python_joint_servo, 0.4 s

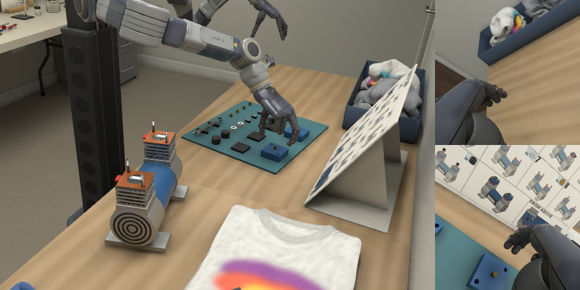R joints 30 90 -111 84 53 -58 82, 598 -148 871, 0 0 -100, 98 -19 0, 73, tips 15 3 125, 24 91 125, 6 91 125, -10 40 67, -21 39 60. L joints 93 47 -52 116 50 -98 5, 374 448 974, 0 0 -100, -97 -26 0, 96, tips 15 12 123, 21 -106 124, 4 -106 125, -13 -107 122, -28 -104 102. Torso joints 557. Base. Camera 847 -1200 1425, -32 81 -49, 92 40 5
right.servo_j([0.528, 1.577, -1.934, 1.464, 0.927, -1.016, 1.433])
right.gripper.move(0.073)
right.move_thumb(0.015, 0.003, 0.125)
right.move_index(0.024, 0.091, 0.125)
right.move_middle(0.006, 0.091, 0.125)
right.move_ring(-0.010, 0.040, 0.067)
right.move_little(-0.021, 0.039, 0.060)
left.servo_j([1.625, 0.814, -0.901, 2.023, 0.867, -1.707, 0.083])
left.gripper.move(0.096)
left.move_thumb(0.015, 0.012, 0.123)
left.move_index(0.021, -0.106, 0.124)
left.move_middle(0.004, -0.106, 0.125)
left.move_ring(-0.013, -0.107, 0.122)
left.move_little(-0.028, -0.104, 0.102)
torso.move(0.557)
base.move(0.000, 0.000, 0.000)

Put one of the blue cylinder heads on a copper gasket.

right.servo_j([0.514, 1.532, -1.982, 1.435, 0.869, -0.970, 1.480])
right.gripper.move(0.074)
right.move_thumb(0.015, 0.002, 0.125)
right.move_index(0.023, 0.091, 0.125)
right.move_little(-0.021, 0.040, 0.060)
left.servo_j([1.622, 0.820, -0.897, 2.023, 0.871, -1.711, 0.087])
torso.move(0.555)
